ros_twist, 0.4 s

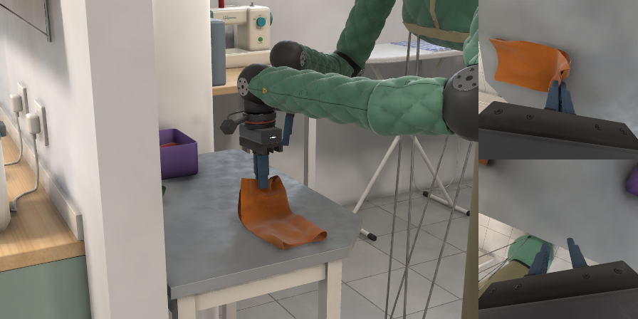R 480 -144 92, 19 20 -96, 71 -70 0, 35. L 604 119 80, -1 7 -100, 18 -98 -7, 2. Base. Camera 1019 1442 560, -25 -92 -30, -96 27 -2

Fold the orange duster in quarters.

right_twist: {linear: {x: 0.000, y: 0.000, z: 0.000}, angular: {x: 0.00, y: 0.00, z: 0.00}}
right_gripper: {position: 0.035}
left_twist: {linear: {x: -0.005, y: 0.022, z: 0.017}, angular: {x: -0.05, y: -0.01, z: 0.00}}
left_gripper: {position: 0.000}
cmd_vel: {linear: {x: 0.000, y: 0.000}, angular: {z: 0.000}}
